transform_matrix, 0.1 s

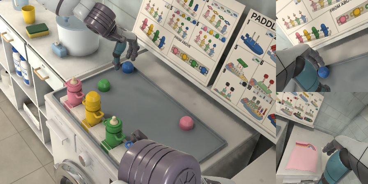R 770 -378 303, 1 0 -100, 100 0 1, 119, tips 21 -14 152, 30 130 154, 6 130 154. L 816 425 87, 0 -1 -100, -77 -63 0, 63, tips 21 -16 154, 34 -100 155, 9 -100 155. Camera 531 -653 912, 23 71 -66, 96 -26 6
right matrix: -0.001 1.000 0.005 0.770 1.000 0.001 0.000 -0.378 0.000 0.005 -1.000 0.303; gripper: 0.119; thumb: 0.021 -0.014 0.152; index: 0.030 0.130 0.154; middle: 0.006 0.130 0.154
left matrix: 0.633 -0.774 0.003 0.816 -0.774 -0.633 -0.007 0.425 0.007 0.002 -1.000 0.087; gripper: 0.063; thumb: 0.021 -0.016 0.154; index: 0.034 -0.100 0.155; middle: 0.009 -0.100 0.155

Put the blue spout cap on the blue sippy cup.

right matrix: -0.001 1.000 0.005 0.770 1.000 0.001 0.001 -0.378 0.001 0.005 -1.000 0.304; middle: 0.006 0.130 0.155
left matrix: 0.694 -0.720 0.014 0.838 -0.720 -0.694 0.002 0.457 0.008 -0.012 -1.000 0.073; thumb: 0.022 -0.015 0.153
